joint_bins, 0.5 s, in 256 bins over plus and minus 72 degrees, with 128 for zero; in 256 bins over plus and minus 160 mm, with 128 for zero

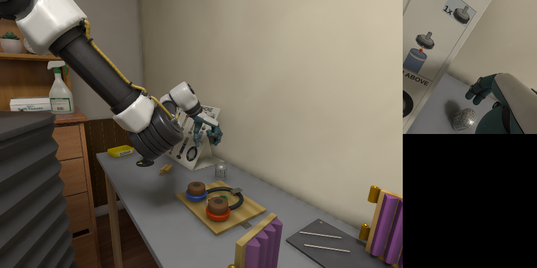R joints 7 37 94 3 -87 69, 422 -535 142, -1 0 -100, 36 -93 0, 62, tips 15 8 124, 24 85 125, 6 85 125, -10 40 66, -21 39 59. Torso joints 442. Base. Camera -410 -451 402, 96 -7 -26, -7 -100 2

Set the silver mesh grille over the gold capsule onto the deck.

115 140 118 140 152 129 164 128 128 128 128 128 128 128 128 128 128 128 128 128 128 128 128 128 128 128
